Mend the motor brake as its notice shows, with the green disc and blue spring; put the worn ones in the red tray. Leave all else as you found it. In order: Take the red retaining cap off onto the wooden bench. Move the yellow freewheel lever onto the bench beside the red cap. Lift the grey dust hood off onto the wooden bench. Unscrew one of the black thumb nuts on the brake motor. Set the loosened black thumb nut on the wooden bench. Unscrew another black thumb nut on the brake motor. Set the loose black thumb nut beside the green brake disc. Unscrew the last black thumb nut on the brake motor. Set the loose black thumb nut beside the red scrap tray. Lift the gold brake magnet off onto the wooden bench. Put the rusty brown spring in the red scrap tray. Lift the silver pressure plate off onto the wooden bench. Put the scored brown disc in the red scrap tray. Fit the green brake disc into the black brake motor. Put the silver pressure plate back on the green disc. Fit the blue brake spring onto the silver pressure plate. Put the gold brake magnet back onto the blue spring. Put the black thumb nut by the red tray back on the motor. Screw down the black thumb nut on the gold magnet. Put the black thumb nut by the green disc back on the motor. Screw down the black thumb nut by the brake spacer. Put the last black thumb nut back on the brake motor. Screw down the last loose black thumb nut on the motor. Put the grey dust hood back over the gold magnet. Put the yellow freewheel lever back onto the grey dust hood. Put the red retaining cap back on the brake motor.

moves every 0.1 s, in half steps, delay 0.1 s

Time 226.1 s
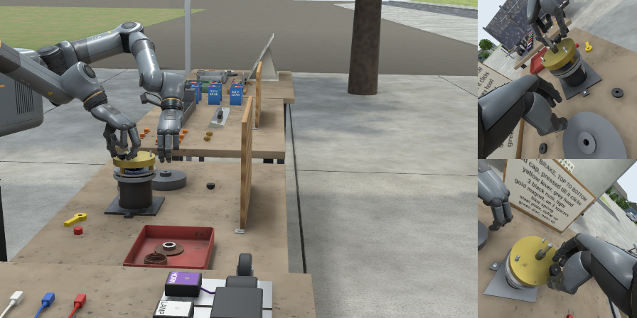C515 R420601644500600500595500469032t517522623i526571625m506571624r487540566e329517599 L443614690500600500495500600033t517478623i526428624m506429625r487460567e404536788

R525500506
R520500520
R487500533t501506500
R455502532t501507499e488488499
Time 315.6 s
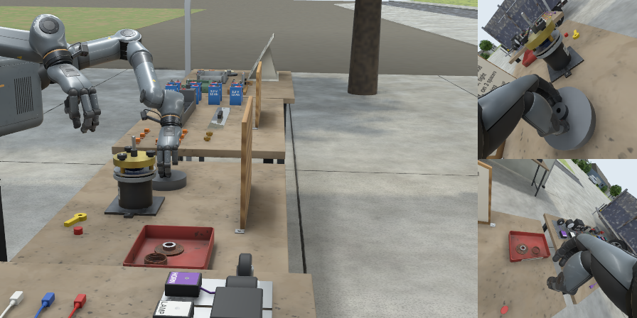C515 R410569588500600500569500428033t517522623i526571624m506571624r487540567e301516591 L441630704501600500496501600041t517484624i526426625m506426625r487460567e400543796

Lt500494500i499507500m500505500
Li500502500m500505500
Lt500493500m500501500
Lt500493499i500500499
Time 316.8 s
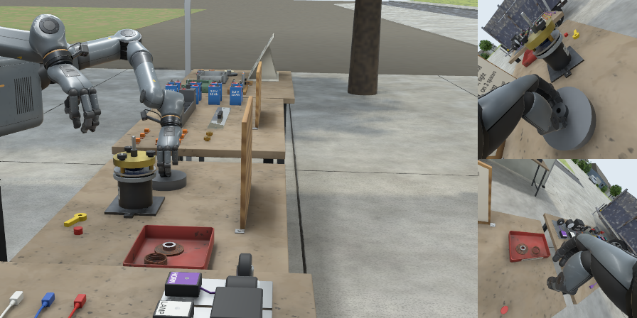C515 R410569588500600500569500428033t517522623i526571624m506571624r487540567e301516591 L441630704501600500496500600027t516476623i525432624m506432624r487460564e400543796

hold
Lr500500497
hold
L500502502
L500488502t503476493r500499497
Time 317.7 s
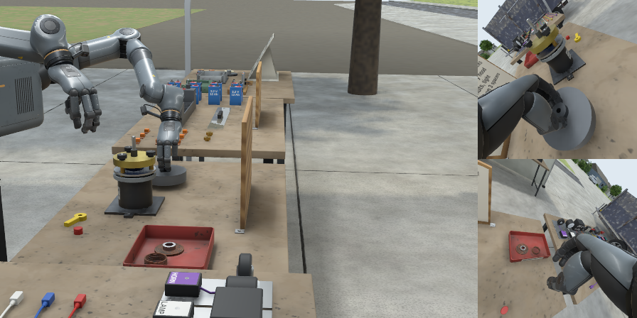C515 R410569588500600500569500428033t517522623i526571624m506571624r487540567e301516591 L441624703501600499495501600027t516476623i525432625m506432624r487459557e398541798

L487418453e504472483
L485418449
L483418447
L483418447
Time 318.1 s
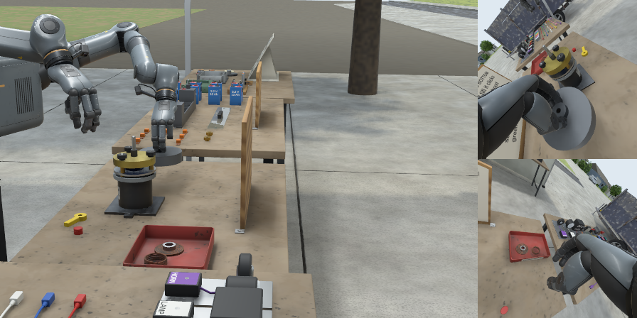C515 R410569588500600500569500428033t517522623i526571624m506571624r487540567e301516591 L438606694501600499496501600027t516476623i525432625m506432624r486457556e398535795

L485418445
L482422441
L482424439e516472458
L482428437
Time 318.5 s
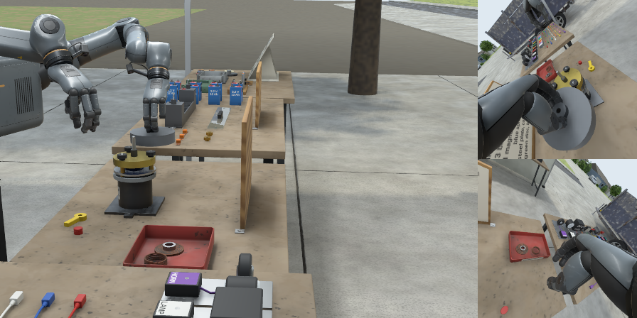C515 R410569588500600500569500428033t517522623i526571624m506571624r487540567e301516591 L434588681500600499496501600027t516476623i525432625m506432624r486457556e402531789

L481434431500500500500
L476450422
L476468416e519480430
L479488426500500500500
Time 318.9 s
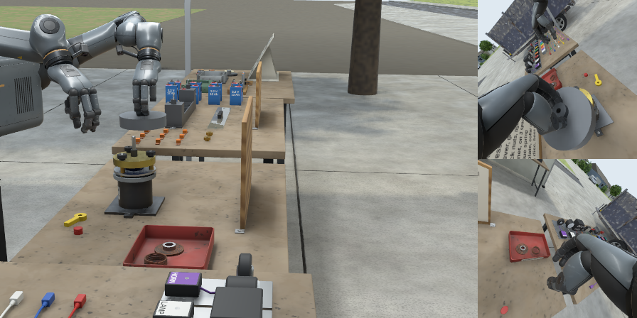C515 R410569588500600500569500428033t517522623i526571624m506571624r487540567e301516591 L430574666500600500496500600027t516476623i525432625m506432624r486457556e406526777

L483502443
L491512469
L497518490
L500514502
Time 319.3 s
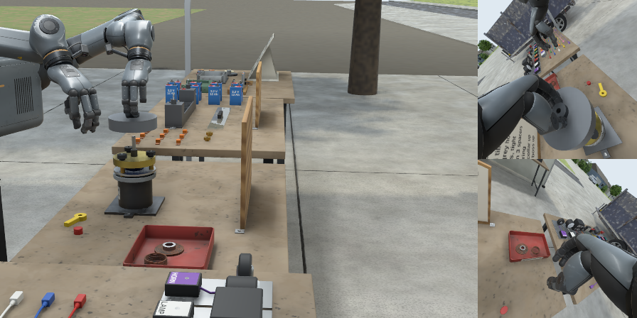C515 R410569588500600500569500428033t517522623i526571624m506571624r487540567e301516591 L426574653500600500496500600027t516476623i525432625m506432624r486457556e409524766

hold
hold
hold
hold
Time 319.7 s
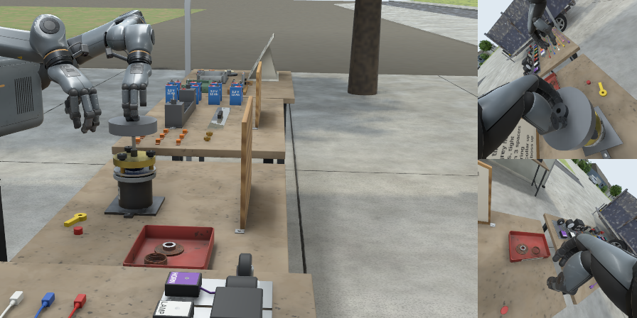C515 R410569588500600500569500428033t517522623i526571624m506571624r487540567e301516591 L426576653500600500496500600027t516476623i525432625m506432624r486457556e409525766

hold
hold
L498498500
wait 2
L500498502
hold
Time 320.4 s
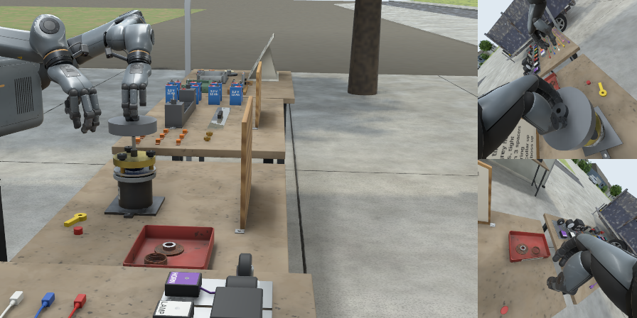C515 R410569588500600500569500428033t517522623i526571624m506571624r487540567e301516591 L426576653500600500496500600027t516476623i525432625m506432624r486457556e409525766

L500508502
L500518502
L500532502
L500542500e504508498
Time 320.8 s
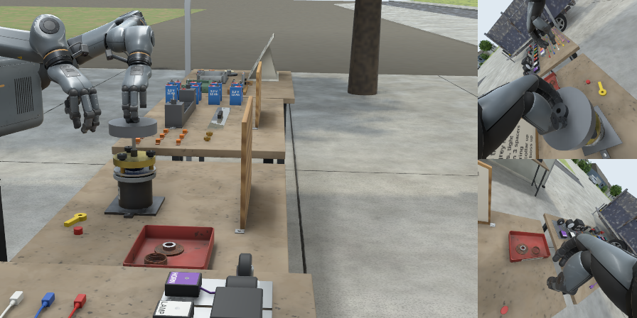C515 R410569588500600500569500428033t517522623i526571624m506571624r487540567e301516591 L426578654500600500496500600027t516476623i525432625m506432624r486457556e409526766

L500536500e504506496
L500524500e502504498
L498516500
L498512500
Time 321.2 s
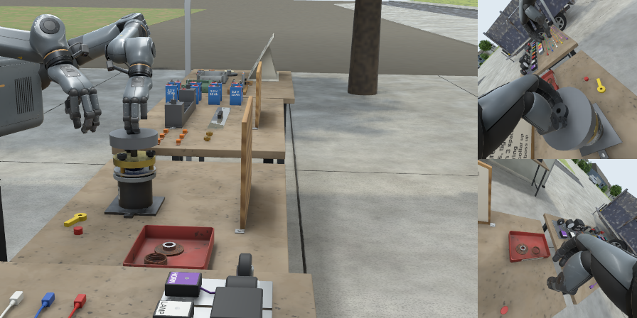C515 R410569588500600500569500428033t517522623i526571624m506571624r487540567e301516591 L426585654500600500496500600027t516476623i525432625m506432624r486457556e410527766

L500506500
hold
hold
hold
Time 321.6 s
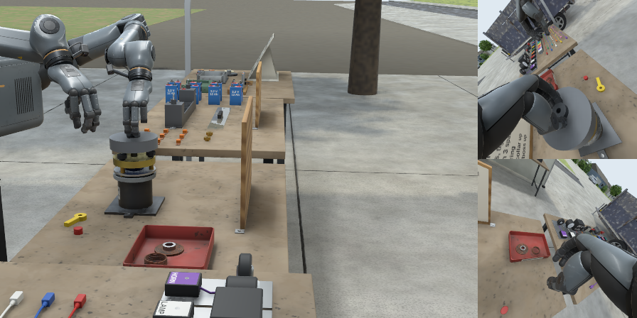C515 R410569588500600500569500428033t517522623i526571624m506571624r487540567e301516591 L426587654500600500496500600027t516476623i525432625m506432624r486457556e410528766

L500508502
L500520502
L500530500
L500532500
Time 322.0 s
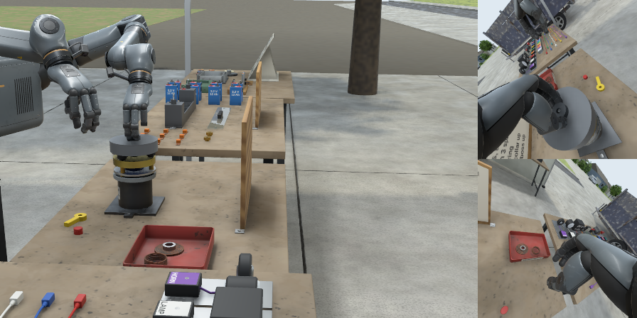C515 R410569588500600500569500428033t517522623i526571624m506571624r487540567e301516591 L426590654500600500496500600027t516476623i525432625m506432624r486457556e410529766

L500526500
L498516500
L498508500
hold
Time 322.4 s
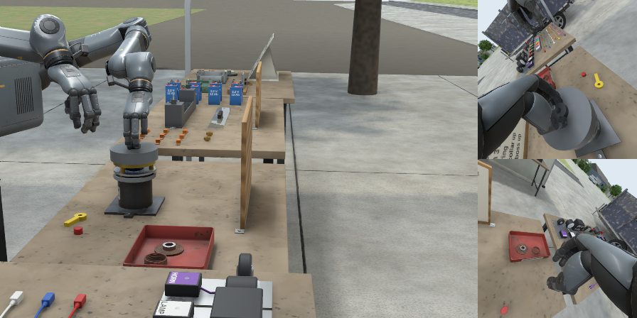C515 R410569588500600500569500428033t517522623i526571624m506571624r487540567e301516591 L426595654500600500496500600027t516476623i525432625m506432624r486457556e411531765

hold
L500502500t504477493
L500504500
hold
hold
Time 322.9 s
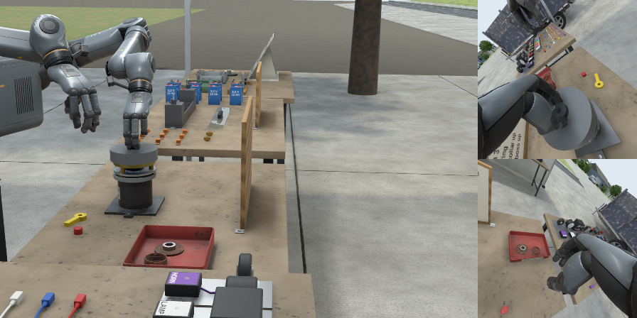C515 R410569588500600500569500428033t517522623i526571624m506571624r487540567e301516591 L426595654500600500496500600027t517476623i525432625m506432624r486457556e411531765

L500502502t502488497i499507498m500505498
L500498502t499500500i500501500m500501500
Lt500501500i500499500m500499500
L500498500t500501500i500498500m500499500
L500496500t500501500i500498500m500498500
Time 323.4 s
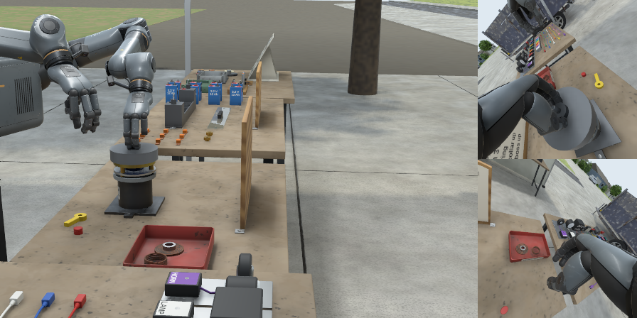C515 R410569588500600500569500428033t517522623i526571624m506571624r487540567e301516591 L426595654500600500496500600030t517478624i526431625m506431625r486457556e411531765

L500496500t500502500i500497500m500497500
L500494500t500508500i501492500m500491500r500502504
L500494500t500509500i501491500m500490500r500501505
Lt500507500m500493500r500501505
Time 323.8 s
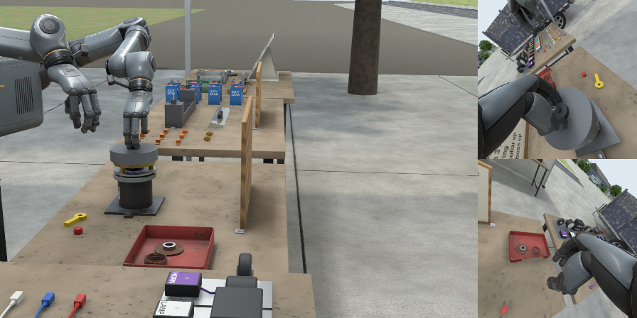C515 R410569588500600500569500428033t517522623i526571624m506571624r487540567e301516591 L426595654500600500496500600037t517480624i526427625m506427625r486457557e411531765

Lt500503500r500501506
hold
Lr500501504
L500496500t500497500i500503500m500503500r500501503
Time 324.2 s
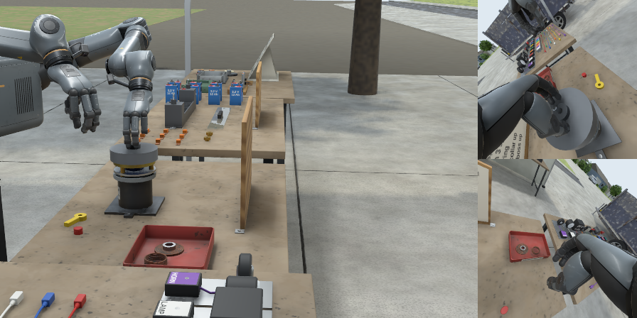C515 R410569588500600500569500428033t517522623i526571624m506571624r487540567e301516591 L426594654500600500496500600050t517487624i527420625m506420625r487459564e411531765

L498480500t500493500r500500501
L496464498500498500500t500497500i500502500m500502500r500500501
L487466491500488500500t500493499i500503499m500503499r500500499e491474495
L476478480500476500500t500501500i500501500m500500499r500500501
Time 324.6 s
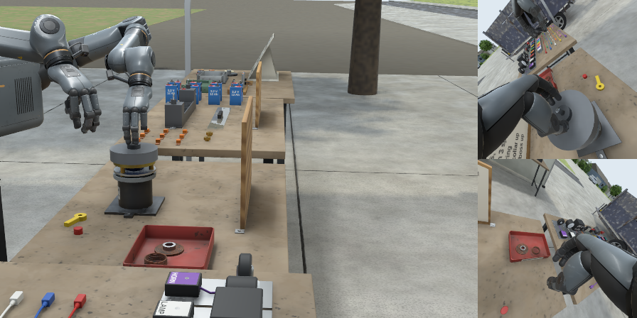C515 R410569588500600500569500428033t517522623i526571624m506571624r487540567e301516591 L426590654500600500495500600043t517483624i526422625m506423625r487460566e411529766

L465496471500468500500m500499500
L461510468500466500500m500499500
L463516467500464500500m500500501
L463520469500462500500
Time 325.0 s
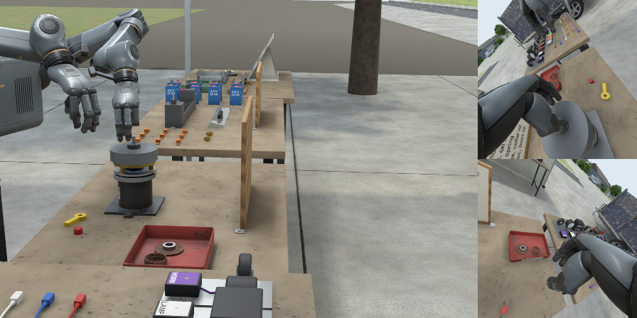C515 R410569588500600500569500428033t517522623i526571624m506571624r487540567e301516591 L419588648500600500473500596043t517483624i526423625m506423624r487460567e409524761

L461526470498462500500r500500499
L461528468498462500500e503502447
L461536470500464502500e500502438
L463544467500464502500
